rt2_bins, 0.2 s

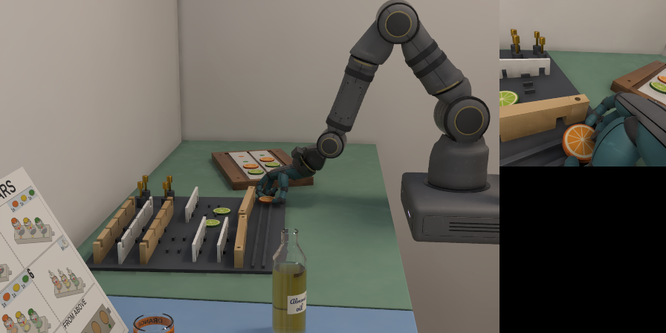R 505 -8 853, 40 38 -83, 68 -73 0, 28, tips 13 12 91, 13 67 92, 5 37 62. Base. Camera 357 1613 1370, 11 -96 -25, -99 -11 -1

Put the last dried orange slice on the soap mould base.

0 128 128 128 128 128 128 185 129 131 128 129 125 128 128 128 128 128 128 128
